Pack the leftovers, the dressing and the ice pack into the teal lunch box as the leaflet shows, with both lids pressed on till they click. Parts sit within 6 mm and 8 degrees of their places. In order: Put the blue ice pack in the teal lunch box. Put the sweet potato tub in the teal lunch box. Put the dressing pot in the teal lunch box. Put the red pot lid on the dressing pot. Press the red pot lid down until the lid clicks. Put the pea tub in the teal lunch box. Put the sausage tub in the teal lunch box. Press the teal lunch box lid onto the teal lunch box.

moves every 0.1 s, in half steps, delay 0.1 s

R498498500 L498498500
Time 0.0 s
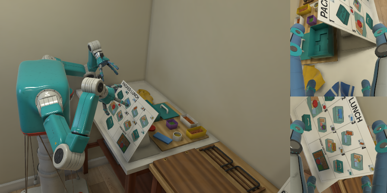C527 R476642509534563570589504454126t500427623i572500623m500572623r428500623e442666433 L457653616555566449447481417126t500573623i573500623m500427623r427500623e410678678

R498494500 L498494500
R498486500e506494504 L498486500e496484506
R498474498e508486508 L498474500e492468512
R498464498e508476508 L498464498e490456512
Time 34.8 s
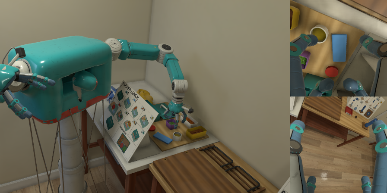C527 R431588401577563511511504401126t500427623i572500623m500572623r428500623e358617384 L556680531501600500509500400058t500551623i551500623m500480591r481500591e537607598

L447578545
L450578542497500501500e484522528
L455576535
L464574528
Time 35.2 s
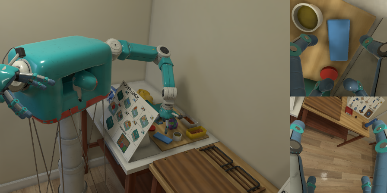C527 R431588401577563511511504401126t500427623i572500623m500572623r428500623e358617384 L544699541500600500509500400058t500551623i551500623m500480591r481500591e533613605

L477570519
L487562510
L494542504
L497524501
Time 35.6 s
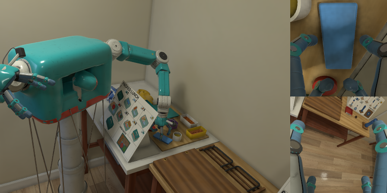C527 R431588401577563511511504401126t500427623i572500623m500572623r428500623e358617384 L540712543500600499509499400058t500551623i551500623m500480591r481500591e532619605

hold
hold
L499500502
hold
Lt500492500i498500500
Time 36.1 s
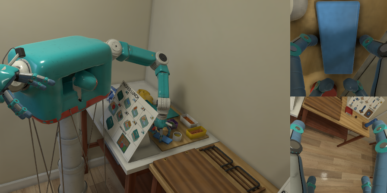C527 R431588401577563511511504401126t500427623i572500623m500572623r428500623e358617384 L540714544500600499509499400058t500551623i551500623m500480591r481500591e532621605

Li485500499
hold
hold
Lt500498500i492500500
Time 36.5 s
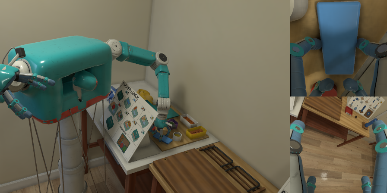C527 R431588401577563511511504401126t500427623i572500623m500572623r428500623e358617384 L540714544500600499509499400051t500544623i542500623m500480591r481500591e532621605

Lt500497500i493500499
Lt500495499
Lt500494499
Lt500493499
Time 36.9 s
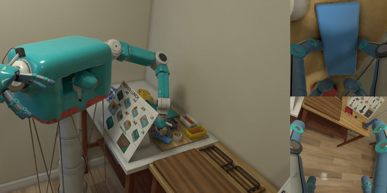C527 R431588401577563511511504401126t500427623i572500623m500572623r428500623e358617384 L540714544500600499509499400051t500544623i540500622m500480591r481500591e532621605

Lt500492499
Lt500491499
hold
hold
